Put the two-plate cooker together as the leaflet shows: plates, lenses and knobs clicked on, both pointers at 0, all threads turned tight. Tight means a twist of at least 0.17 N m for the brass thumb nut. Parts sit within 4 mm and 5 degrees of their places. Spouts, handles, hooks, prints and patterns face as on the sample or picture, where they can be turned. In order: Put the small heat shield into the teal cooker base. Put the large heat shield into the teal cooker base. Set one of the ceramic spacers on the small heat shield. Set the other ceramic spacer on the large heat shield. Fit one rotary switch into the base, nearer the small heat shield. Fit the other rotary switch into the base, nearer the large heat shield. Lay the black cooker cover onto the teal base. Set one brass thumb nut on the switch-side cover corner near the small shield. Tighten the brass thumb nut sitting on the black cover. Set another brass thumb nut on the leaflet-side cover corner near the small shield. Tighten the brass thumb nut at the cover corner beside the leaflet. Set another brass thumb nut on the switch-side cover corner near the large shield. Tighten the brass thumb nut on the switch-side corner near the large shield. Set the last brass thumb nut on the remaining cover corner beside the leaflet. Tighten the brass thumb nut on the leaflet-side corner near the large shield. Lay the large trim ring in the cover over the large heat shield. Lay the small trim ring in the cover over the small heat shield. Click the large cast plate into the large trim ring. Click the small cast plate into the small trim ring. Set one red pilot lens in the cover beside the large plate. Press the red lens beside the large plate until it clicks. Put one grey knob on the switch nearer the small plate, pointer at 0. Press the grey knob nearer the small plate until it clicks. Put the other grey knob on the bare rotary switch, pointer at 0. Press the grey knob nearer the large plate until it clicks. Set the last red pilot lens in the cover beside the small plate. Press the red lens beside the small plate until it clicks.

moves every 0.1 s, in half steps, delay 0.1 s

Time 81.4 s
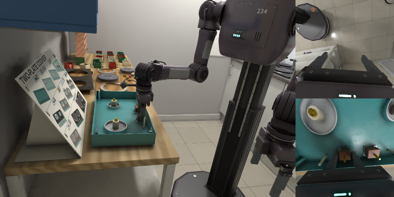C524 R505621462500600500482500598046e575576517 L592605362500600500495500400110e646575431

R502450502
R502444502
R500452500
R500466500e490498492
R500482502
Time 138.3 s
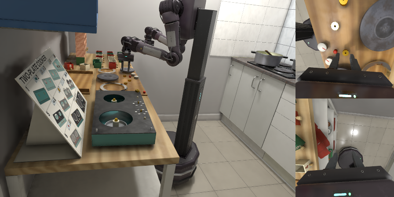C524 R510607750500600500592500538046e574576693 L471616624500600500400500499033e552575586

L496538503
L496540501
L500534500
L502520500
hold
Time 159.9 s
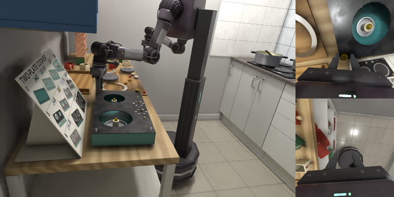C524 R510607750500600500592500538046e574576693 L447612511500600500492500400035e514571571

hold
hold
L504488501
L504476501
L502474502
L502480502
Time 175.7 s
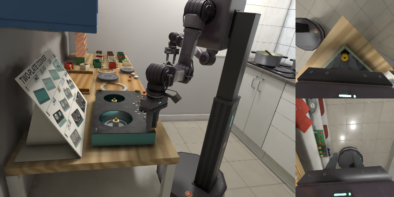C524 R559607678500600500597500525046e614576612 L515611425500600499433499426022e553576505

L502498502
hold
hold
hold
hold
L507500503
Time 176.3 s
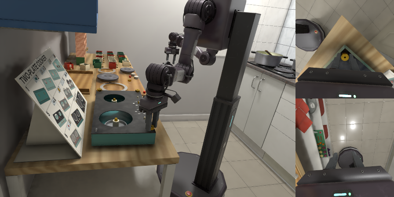C524 R559607678500600500597500525046e614576612 L515611425500600500433500426026e553576505

L507502507
L496502513
L486502521
L482502514
L491500496
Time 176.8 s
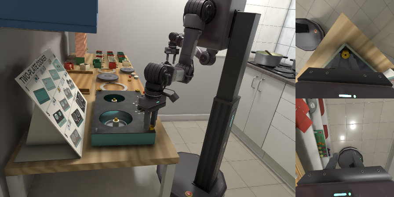C524 R559607678500600500597500525046e614576612 L513612427500600499433499426026e554576506

L515498473
L540500462
L536498475
L518498499
L489500527
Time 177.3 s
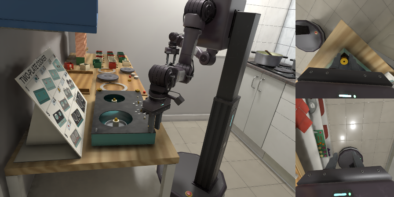C524 R559607678500600500597500525046e614576612 L518612423500600500433500426026e553575503

L467500539
L468498526502502500500
L486498501
L517498472
L541500460
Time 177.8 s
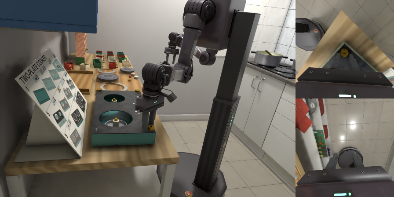C524 R559607679500600500597500525046e614576612 L512612427500600500432501426027e553576505

L536500473
L518498499
L489498527
L465498541
L468498526
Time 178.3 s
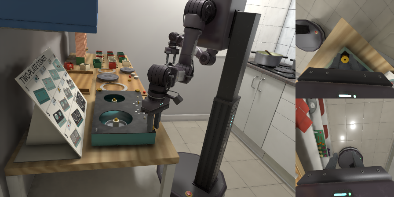C524 R559607678500600500597500525046e614576612 L515612425500600500433500426027e553576505

L487498498
L517498472
L539500460
L535498471
L518498499
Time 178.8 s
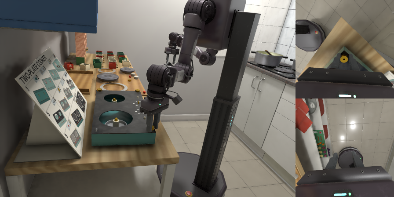C524 R559607679500600500597500525046e614576612 L517612423500600501433500426026e552575503

L489500527
L465498541
L468498526
L487498498
L517498470
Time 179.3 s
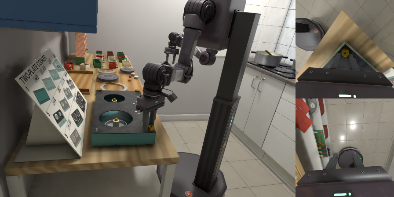C524 R558607679500600500597500525046e614576612 L512612428500600500432500426026e553576506

L539500460
L535498471
L518498499
L489500527
L465498541
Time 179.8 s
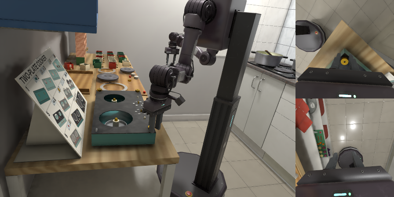C524 R559607678500600500597500525046e614576612 L518612423500600500433500426026e553576504

L468498526
L487498498
L517498470
L539498460
L535498471
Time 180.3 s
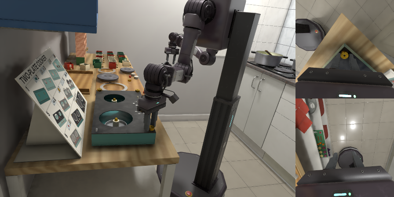C524 R559607679500600500597500525046e614576612 L515612425500600501433501426027e552576505

L518498499
L489500527
L465498541
L468498524
L486498501
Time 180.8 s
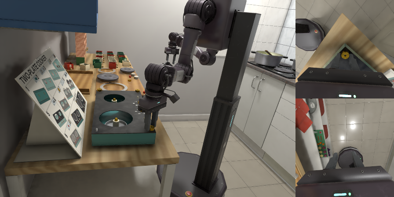C524 R559607678500600500597500525046e614576612 L513612427500600500432500426026e553576506

L510498486
L525500483
L521498484
hold
hold
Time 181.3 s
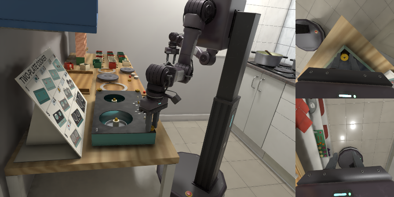C524 R559607678500600500597500525046e614576612 L515612425500600500433500426027e552576505

hold
L503498506
L504500511
L495500517
L486500521
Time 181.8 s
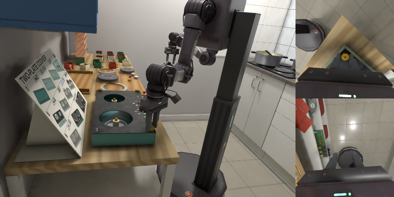C524 R559607678500600500597500525046e614576612 L515612426500600499433499426027e553576506

L484500513
L491498498
L514498475
L536500465
L536498475
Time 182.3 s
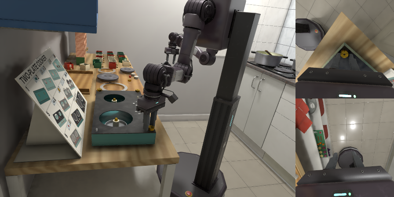C524 R559607679500600500597500525046e614576612 L514612426500600501432501426027e552576505

L522498498
L494500523e513506516
L472498534
L472498524
L482498503
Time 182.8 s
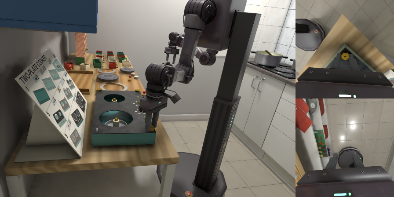C524 R559607678500600500597500525046e614576612 L514612427500600500433500426026e554576506

L506498489
L522500486
L522500486
hold
hold
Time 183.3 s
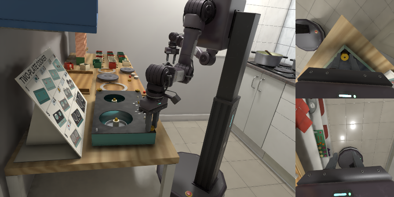C524 R559607678500600500597500525046e614576612 L515612425500600500433500426026e553576505

hold
hold
hold
L504498499500500500487
hold
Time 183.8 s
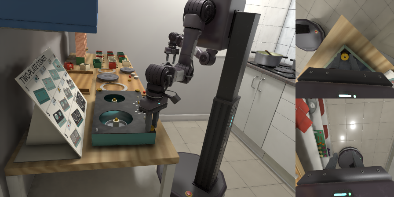C524 R559607678500600500597500525046e614576612 L515612425500600500432500426026e553576505

hold
hold
hold
hold
L502498500500518500500
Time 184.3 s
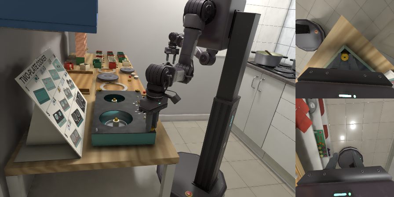C524 R559607678500600500597500525046e614576612 L515612425500600500432500426022e553576505

L502498500500552500500
L502498500500576502500
L502498500500586502500
L502498500500586500500
L502498500498586500500
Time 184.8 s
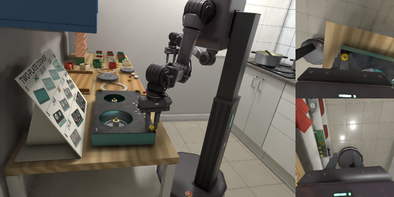C524 R559607678500600500597500525046e614576612 L515612425500600500403500474023e550576506

L502498500500588502510
L502498500500588502500
L502498500500544500500
L502500502500464500500
L502498502500410500500
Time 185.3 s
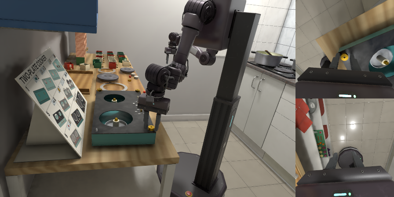C524 R559607678500600500597500525046e614576612 L515612425500600500404500528033e545575506

L502498502500392500500
L504498499500390500500
L504500499500390500500
L502500502500392500500
L502498502498392500500
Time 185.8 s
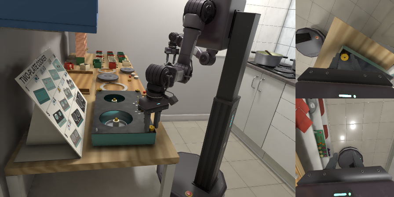C524 R559607678500600500597500525046e614576612 L515612425500600500426500432033e552576505

L502498500498392500500
L502498500500392502500
L502498502500392502480
L504498501500392500500e523496479
L504498501502416500500
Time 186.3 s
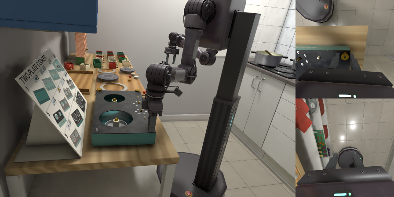C524 R559607678500600500597500525046e614576612 L515612425499600499521500402033e557576503

L502498500500460500500
L502500500500490500500
hold
hold
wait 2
L502500502500532500500
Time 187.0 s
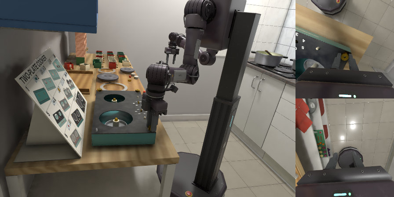C524 R559607678500600500597500525046e614576612 L515612425500600500547500412024e559575500

L502500502500562500500
L500500500500574502500
L500498500500574502500
L504498501500488500500
L504498501
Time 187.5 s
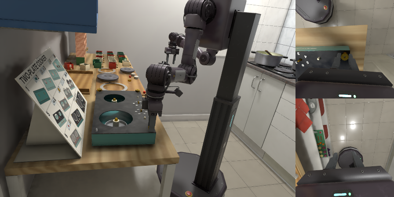C524 R559607678500600500597500525046e614576612 L515612425500600500502500400024e557576502

hold
hold
hold
L504498501500508500500
L504498501500516500500
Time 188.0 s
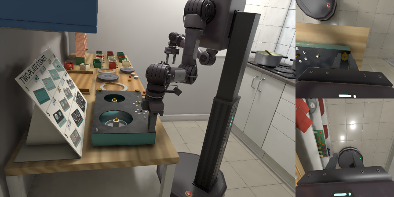C524 R559607678500600500597500525046e614576612 L515612425500600500519500402022e558576502

L504498501500524500500
L504498499500526500500
L502498500500518500500
hold
hold
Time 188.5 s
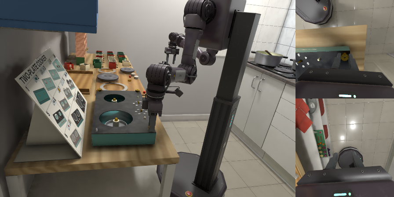C524 R559607678500600500597500525046e614576612 L515612425500600500505500400023e557576503

L502498500500504500512
hold
hold
hold
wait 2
L502498502
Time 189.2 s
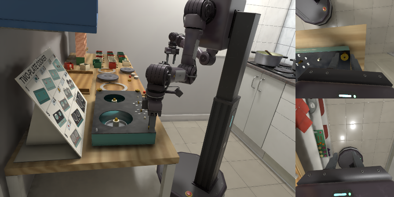C524 R559607678500600500597500525046e614576612 L515612425500600500503500400035e557576503

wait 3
L504476499
L501458504500502500505
L490468520500510500500
L476490543500520500500
L454500568500532500500
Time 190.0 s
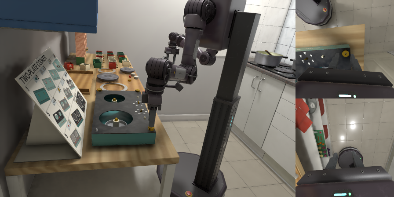C524 R559607678500600500597500525046e614576612 L514606427500600500500500400040e557576502

L435500586500540500500
L421498588500542502500
L416498585500540502500
L417500587502538500500
L422500592502534500500
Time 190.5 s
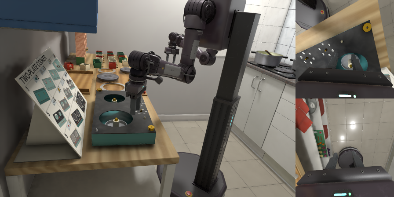C524 R559607679500600500597500525046e614576612 L495606449500600499465499406040e557577510

L429500599500532502500
L436498606500530502500
L445498610500528502500
L452498611500528502500e495500507
L461498615502526500500
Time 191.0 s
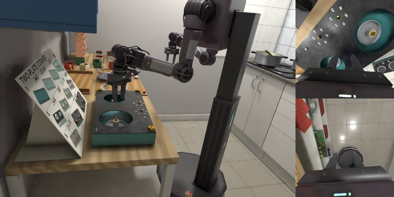C524 R559607678500600500597500525046e614576612 L476606477500600499438499421040e555577514

L469500616502526500500
L476500621502526502500
L484498621500526502500
L492498622500526500500
L503498622502526500500
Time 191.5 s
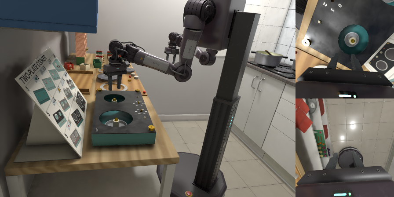C524 R559607678500600500597500525046e614576612 L467606510500600499420499439040e554577517

L511498622502526500500
L519498621502528502500
L526500619502530502500
L534500618500532500500
L544500616500536500500
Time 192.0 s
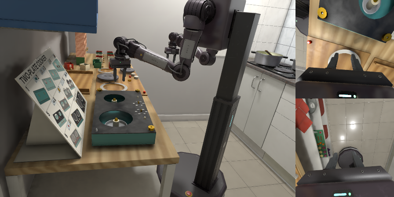C524 R559607678500600500597500525046e614576612 L471606544500600500407499463040e555577521

L550500613502538500500
L549498611502542500500
L544498614502546500500
L528500617502546500500
L510502618500544500500
